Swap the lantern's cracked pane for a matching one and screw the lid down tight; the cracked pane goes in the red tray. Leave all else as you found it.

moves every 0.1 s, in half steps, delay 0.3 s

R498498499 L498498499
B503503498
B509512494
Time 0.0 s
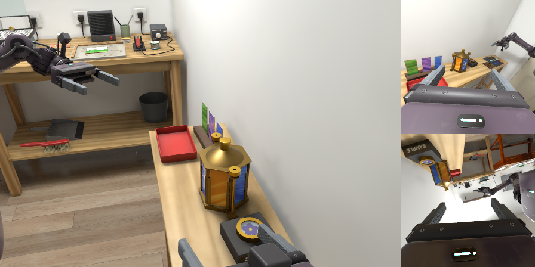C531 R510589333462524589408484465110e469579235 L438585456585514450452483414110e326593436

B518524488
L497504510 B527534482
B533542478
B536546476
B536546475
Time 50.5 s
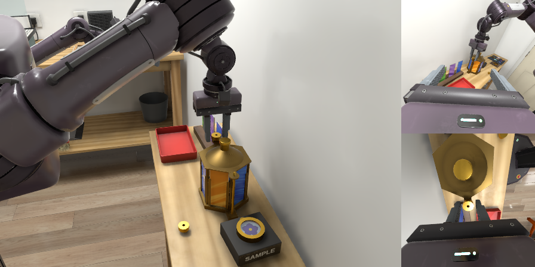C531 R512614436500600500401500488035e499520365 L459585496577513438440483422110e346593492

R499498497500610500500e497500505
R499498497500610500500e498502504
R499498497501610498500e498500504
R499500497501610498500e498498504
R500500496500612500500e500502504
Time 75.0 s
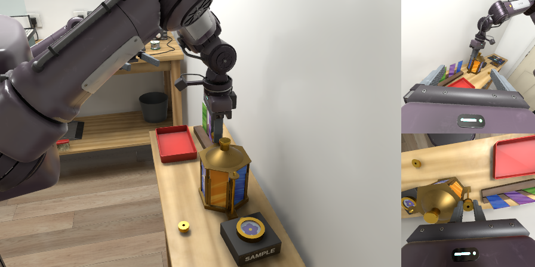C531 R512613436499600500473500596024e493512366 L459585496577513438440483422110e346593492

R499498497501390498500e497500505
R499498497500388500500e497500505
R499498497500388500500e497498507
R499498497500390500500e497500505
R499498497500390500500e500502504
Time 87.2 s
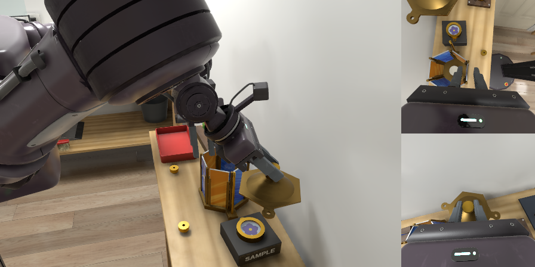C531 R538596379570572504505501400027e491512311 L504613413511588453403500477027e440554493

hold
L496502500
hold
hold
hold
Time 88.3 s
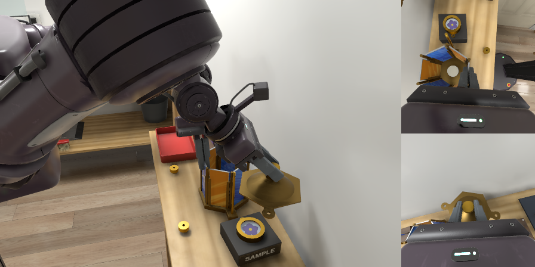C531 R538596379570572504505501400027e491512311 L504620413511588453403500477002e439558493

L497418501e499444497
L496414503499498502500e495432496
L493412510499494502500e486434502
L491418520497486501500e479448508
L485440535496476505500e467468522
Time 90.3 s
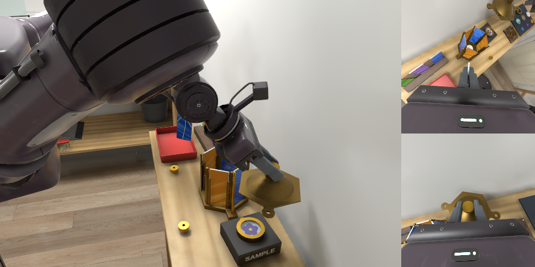C531 R538596379570572504505501400027e491512311 L493596447538581455455474415002e403549513

L482528542484468506500
L481528544484468506500
L483528545482468505500
L484528543482470505500
L483528545482470505500
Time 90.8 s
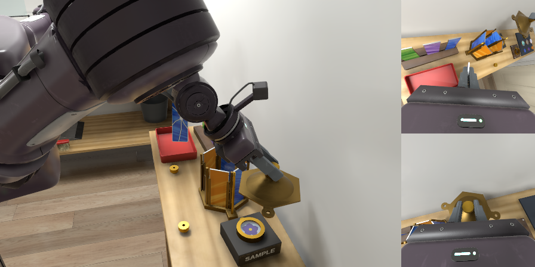C531 R538596379570572504505501400027e491512311 L489604460547577457484459410002e387556516

L484526543484470506500
L485522535488474503500
L488516525490480502500
L492508512495490502500
hold
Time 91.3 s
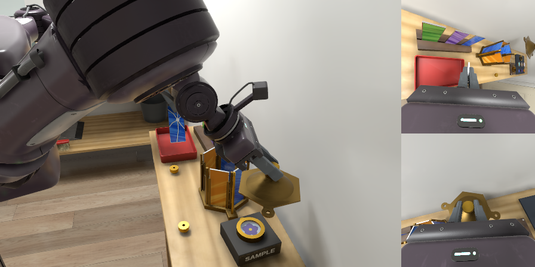C531 R538596379570571504505500400027e491512311 L484612472556572459511445417002e372558515

L499500497
hold
hold
hold
L499498497
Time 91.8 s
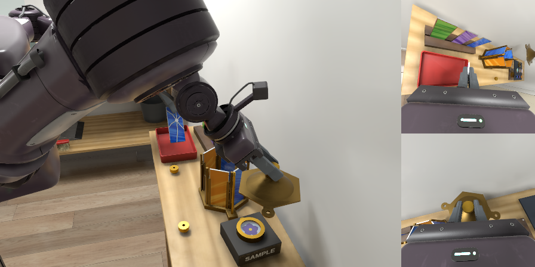C531 R538596379570572504505500400027e491512311 L483614475558571461517442420002e369558514

L500498496
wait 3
L497516496
L498534495
L498544495498498499500
L500544496
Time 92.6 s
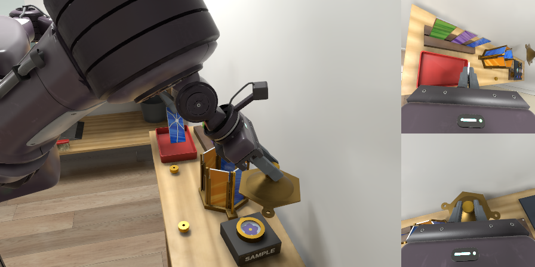C531 R538596379570571504505500400027e491512311 L484614474558571461517442420002e369558514

L499536497500500500500
L499524497500500500518
hold
L496502498
hold
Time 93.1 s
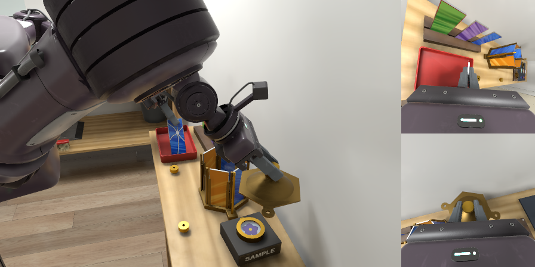C531 R538596379570572504505500400027e491512311 L484625473558571460517442421002e370561514

hold
hold
L500500500
L499510511
L496522522
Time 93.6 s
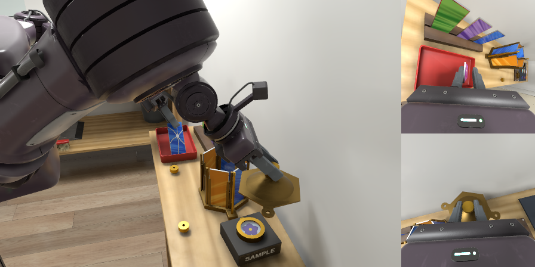C531 R538596379570571504505500400027e491512311 L484627473558571460518441421020e370561514

L492532530
L493536534
L493536532
L492536527
L492530521
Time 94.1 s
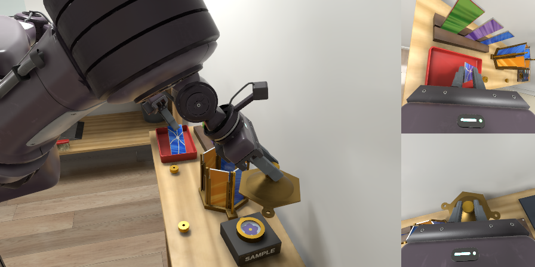C531 R538596379570572504505500400027e491512311 L483632479558571460518441421020e370562514

L495524515
L498512508
hold
hold
hold
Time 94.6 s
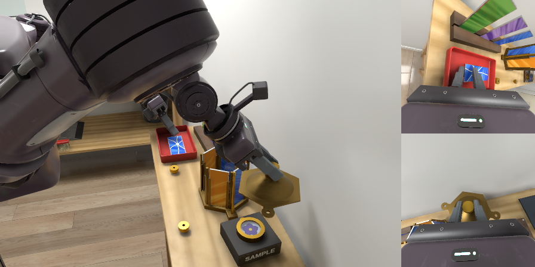C531 R538596379570571504505500400027e491512311 L482641485558571460518441421020e370564514

L496488505
L494476513
L494452522
L494432526498498504506
L503434512490492511500
L513448495484484519500
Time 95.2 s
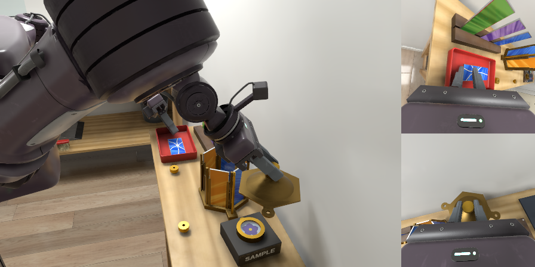C531 R538596379570571504505500400027e491512311 L481639487558571460518441421020e369563513

L519462483481480522500
L521468479480480524500e539496506
L519470478480480524500
L520470476480480524500
L520474476480478524500
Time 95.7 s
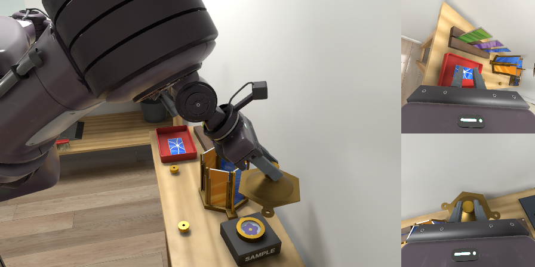C531 R538596379570571504505500400027e491512311 L483624489554573459533436430026e371561514

L523476475483478523500
L524482474483480523500
L526486473482480524500
L526490473483478525500
L527490471486478524500
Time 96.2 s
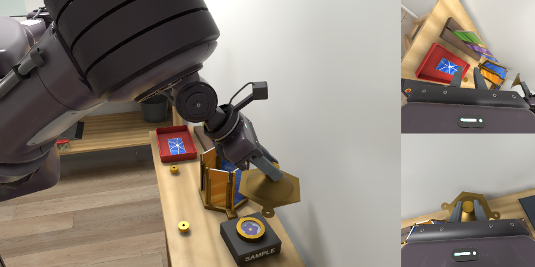C531 R538596379570571504505500400027e491512311 L490617483546576454559435452026e382560516

L527490471486478524500
L527490471483478525500
L527492471483478525500
L529492472486478524500
L529492472488478525500
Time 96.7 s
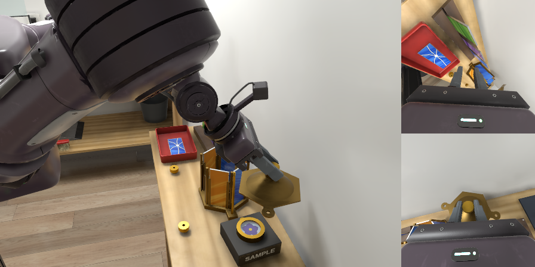C531 R538596379570571504505500400027e491512311 L498614476538578451581446476026e396561515

L527492471488478525500
L527492471490478526500e559486479
L527492471490478526500e553472477
L525490472490478526500e552468479
L523490475491480524500e549472477
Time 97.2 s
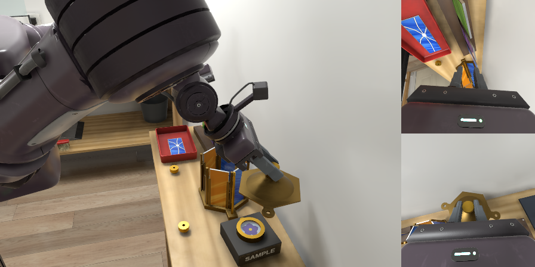C531 R538596379570572504505500400027e491512311 L506612468529579446594466501026e411561511

L518492480493484519500e542486478
L515494483494486517500e536484480
L511496485494488513500e527484482
L510496489496490509500e521490484
L506496492497494507500
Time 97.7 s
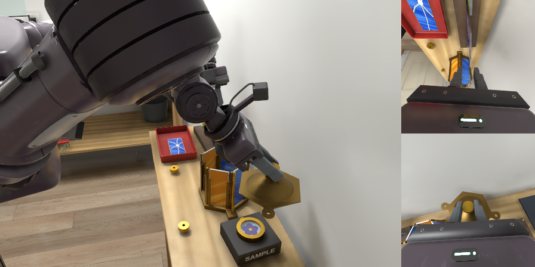C531 R538596379570572504505501400027e491512311 L513610462521580444597490522026e423554506

L503496495497496505500
hold
hold
hold
hold
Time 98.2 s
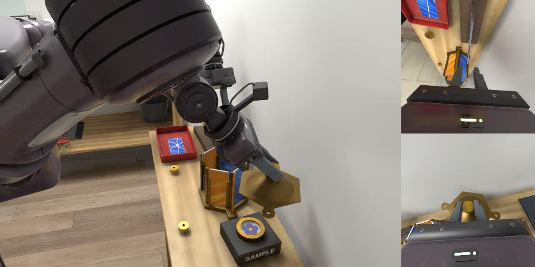C531 R538596379570572504505501400027e491512311 L516609459518580442595500530026e428552503

hold
L496500500
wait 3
L496516498
L495534497
L495544497
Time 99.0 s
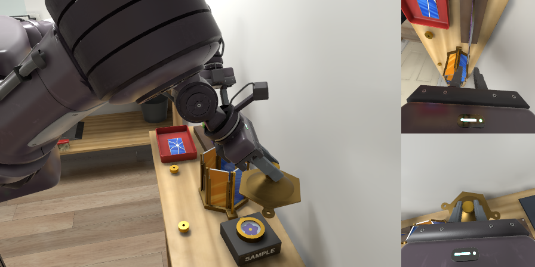C531 R538596379570572504505501400027e491512311 L516610459518580442595500530026e428552503

L495542497
L496532498
L496520498501500498474
L496510498
L496502500501502498500
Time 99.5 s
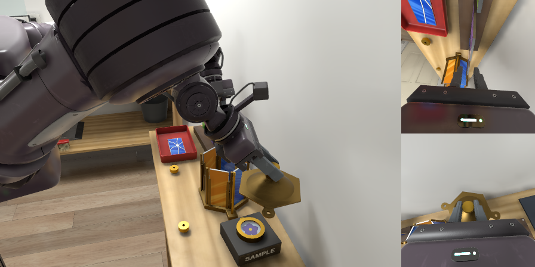C531 R538596379570572504505501400027e491512311 L516619458518580442595500530026e428556503

L497498501
hold
hold
hold
hold
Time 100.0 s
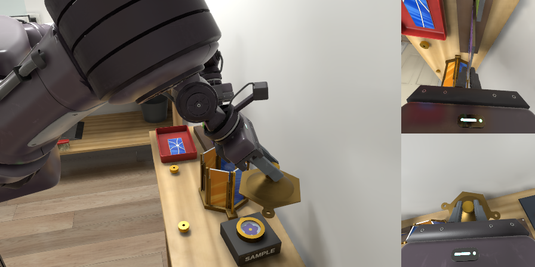C531 R538596379570571504505501400027e491512311 L516621459518580442596499529003e428557503

hold
L498480499500498500500
L496460498
L495436493
L493418486e507458495
Re504502506 L491406473499502502500e506442492
L488404461499504502500e503434490
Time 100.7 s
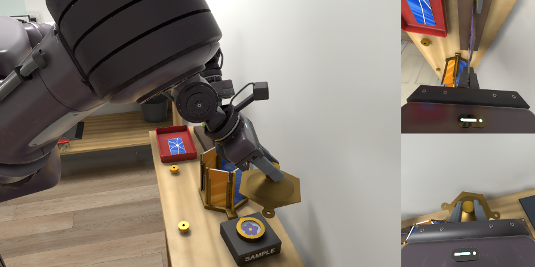C531 R538596379570572504505501400027e491512311 L516617458519580443595499530002e427556503

L482408449500504500500e502444487
L482410440500504500500e503454488
L480434431500504500500
L479456428
L485476444
